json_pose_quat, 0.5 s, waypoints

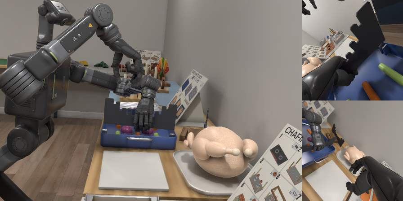R 421 -293 1182, 0 1 -100, 90 43 0, 32, tips 15 23 124, 24 70 125, 7 70 125, -10 41 66, -22 39 59. L 450 1 923, 1 -9 -100, 9 99 -9, 0, tips 17 -54 119, 27 -53 124, 5 -42 119, -12 -45 119, -26 -53 109. Base. Camera 574 -1347 1349, -6 98 -21, 99 8 8
{"right": {"position": [0.421, -0.293, 1.182], "rotation": [0.001, -0.536, -0.844, -0.003], "gripper": 0.032, "thumb": [0.015, 0.023, 0.124], "index": [0.024, 0.070, 0.125], "middle": [0.007, 0.070, 0.125], "ring": [-0.010, 0.041, 0.066], "little": [-0.022, 0.039, 0.059]}, "left": {"position": [0.450, 0.001, 0.923], "rotation": [0.006, 0.046, 0.998, -0.046], "gripper": 0.000, "thumb": [0.017, -0.054, 0.119], "index": [0.027, -0.053, 0.124], "middle": [0.005, -0.042, 0.119], "ring": [-0.012, -0.045, 0.119], "little": [-0.026, -0.053, 0.109]}, "base": [0.000, 0.000, 0.000]}

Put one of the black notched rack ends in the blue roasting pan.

{"right": {"thumb": [0.015, 0.022, 0.124], "ring": [-0.010, 0.041, 0.065]}, "left": {"position": [0.449, 0.002, 0.914], "rotation": [0.008, 0.033, 0.998, -0.051], "thumb": [0.019, -0.073, 0.107], "index": [0.020, -0.036, 0.117], "ring": [-0.012, -0.046, 0.120], "little": [-0.023, -0.052, 0.108]}}
